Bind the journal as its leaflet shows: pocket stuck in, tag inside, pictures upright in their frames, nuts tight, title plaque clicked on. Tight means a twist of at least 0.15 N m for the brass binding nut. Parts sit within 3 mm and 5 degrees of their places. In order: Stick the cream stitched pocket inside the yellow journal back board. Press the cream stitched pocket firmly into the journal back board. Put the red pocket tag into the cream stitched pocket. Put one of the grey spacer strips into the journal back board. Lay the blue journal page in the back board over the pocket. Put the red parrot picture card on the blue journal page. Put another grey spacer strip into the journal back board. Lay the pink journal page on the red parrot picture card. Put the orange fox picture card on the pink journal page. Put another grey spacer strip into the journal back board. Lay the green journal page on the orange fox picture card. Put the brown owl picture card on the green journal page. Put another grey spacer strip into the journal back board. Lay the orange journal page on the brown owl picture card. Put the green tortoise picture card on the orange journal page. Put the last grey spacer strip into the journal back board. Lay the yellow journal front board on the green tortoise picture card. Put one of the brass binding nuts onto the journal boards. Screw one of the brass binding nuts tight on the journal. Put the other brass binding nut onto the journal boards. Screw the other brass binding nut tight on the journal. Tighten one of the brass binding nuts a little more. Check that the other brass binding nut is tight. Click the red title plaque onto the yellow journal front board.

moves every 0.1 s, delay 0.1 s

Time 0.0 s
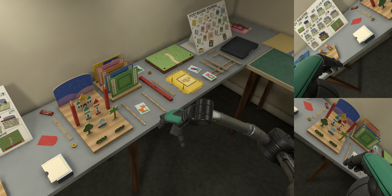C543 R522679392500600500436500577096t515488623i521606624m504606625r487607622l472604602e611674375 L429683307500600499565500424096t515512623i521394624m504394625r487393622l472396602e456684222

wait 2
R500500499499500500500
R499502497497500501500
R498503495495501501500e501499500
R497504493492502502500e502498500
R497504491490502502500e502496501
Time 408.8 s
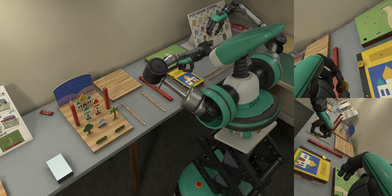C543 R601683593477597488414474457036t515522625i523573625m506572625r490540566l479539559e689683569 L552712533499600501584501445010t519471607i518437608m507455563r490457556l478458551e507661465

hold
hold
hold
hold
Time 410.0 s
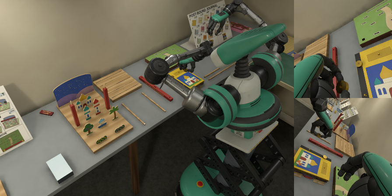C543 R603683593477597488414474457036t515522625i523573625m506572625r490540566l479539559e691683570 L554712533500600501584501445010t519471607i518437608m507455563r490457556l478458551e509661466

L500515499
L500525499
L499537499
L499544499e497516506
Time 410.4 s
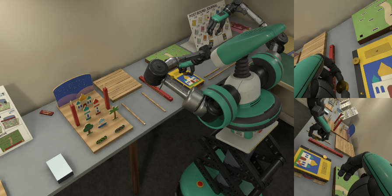C543 R603683593477597488414474457036t515522625i523573625m506572625r490540566l479539559e691683570 L554719533500600501584501446010t519471607i518437608m507455563r490457556l478458551e508663467

L499542499
L499534499
L500521499
L500510500
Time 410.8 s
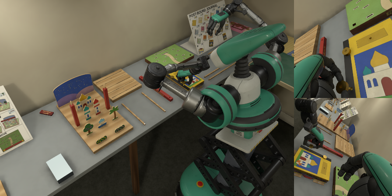C543 R603683593477597488414474457036t515522625i523573625m506572625r490540566l479539559e691683570 L553735533500600500584500446010t519471607i518437608m507455563r490457556l478458551e507670470

L500503500
hold
hold
L501500501501500501500
L502501502502500501500
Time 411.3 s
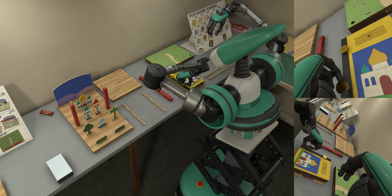C543 R603683593477597488414474457036t515522625i523573625m506572625r490540566l479539559e691683570 L553737533500600501584501445010t519471607i518437608m507455563r490457556l478458551e507671470

L502503502503500501500
L502504502502500501500
L501504501
L500504500
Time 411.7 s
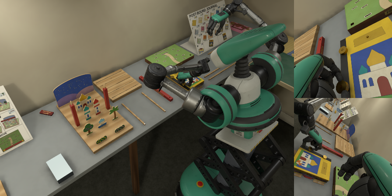C543 R603683593477597488414474457036t515522625i523573625m506572625r490540566l479539559e691683570 L554738534498600504584503445010t519471607i518437608m507455563r490457556l478458551e508672471

L500504500
hold
L500501500
hold
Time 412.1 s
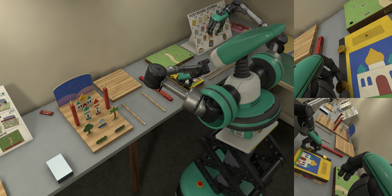C543 R603683593477597488414474457036t515522625i523573625m506572625r490540566l479539559e691683570 L554739534498600504584504445010t519471607i518437608m507455563r490457556l478458551e508672472

Lt498496498
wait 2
L500500500498508499500
L500500500496519498500t499495497i502510494e492497483
L500500500497536499500
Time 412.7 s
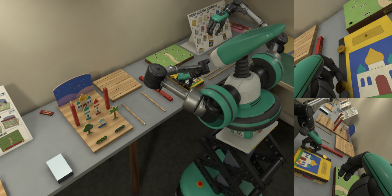C543 R603683593477597488414474457036t515522625i523573625m506572625r490540566l479539559e691683570 L554739534498600503582503443010t518471607i518437608m507455563r490457556l478458551e507673471

L500500500499551500500
L500500500500558500500e479508446
L500500500500558500500
L500500501501553500500e492502464
